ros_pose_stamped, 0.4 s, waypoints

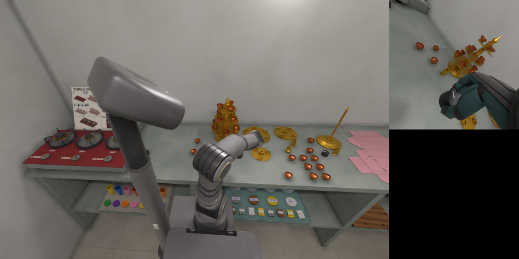R 358 -143 1009, 0 -1 -100, 98 19 0, 29, tips 14 17 104, 18 59 105, 3 58 105. Base. Camera -295 8 1678, 78 9 -61, 8 -100 -4
pose: {position: {x: 0.3582, y: -0.1427, z: 1.0092}, orientation: {x: 0.637, y: 0.771, z: -0.004, w: 0.001}}
gripper: {position: 0.0291}
thumb: {thumb_x: 0.0135, thumb_y: 0.0172, thumb_z: 0.1045}
index: {index_x: 0.0176, index_y: 0.0593, index_z: 0.1048}
middle: {middle_x: 0.0031, middle_y: 0.0585, middle_z: 0.1050}
base: {forward: 0.0000, left: 0.0000, turn_left: 0.000}

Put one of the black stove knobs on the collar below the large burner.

pose: {position: {x: 0.3941, y: 0.0235, z: 1.0469}, orientation: {x: 0.752, y: 0.660, z: 0.000, w: 0.003}}
gripper: {position: 0.0146}
thumb: {thumb_x: 0.0148, thumb_y: 0.0347, thumb_z: 0.1005}
index: {index_x: 0.0171, index_y: 0.0482, index_z: 0.1022}
middle: {middle_x: 0.0034, middle_y: 0.0528, middle_z: 0.1033}
